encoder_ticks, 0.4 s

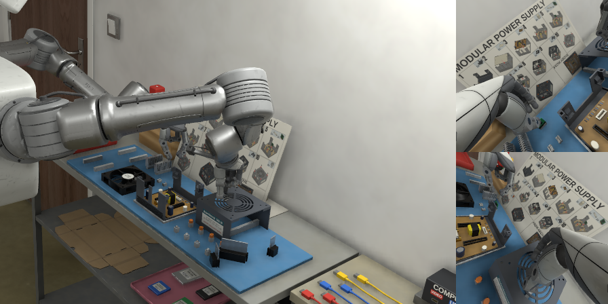R joints 95 58 -114 96 -107 23 -136, 644 -173 111, 0 0 -100, 87 49 0, 9, tips 17 33 123, 18 69 123, 7 47 80, -11 43 71. L joints 72 52 -91 110 30 -52 85, 686 105 114, 9 -6 -99, -96 26 -10, 17, tips 16 -34 135, 25 -67 136, 7 -67 135, -11 -43 71. Torso joints 781. Base. Camera -435 -1270 922, 64 65 -41, 74 -67 9
3133,2714,748,3145,830,2306,503,9,17,33,123,18,69,123,7,47,80,-11,43,71,2867,2645,1016,3302,2388,1455,3010,17,16,-34,135,25,-67,136,7,-67,135,-11,-43,71,781,0,0,2048

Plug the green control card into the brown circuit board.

3133,2714,748,3145,830,2306,503,9,17,33,122,18,68,124,7,47,81,-11,43,71,2863,2604,1028,3262,2401,1338,3091,17,15,-34,135,25,-67,136,7,-67,135,-11,-43,72,781,0,0,2048
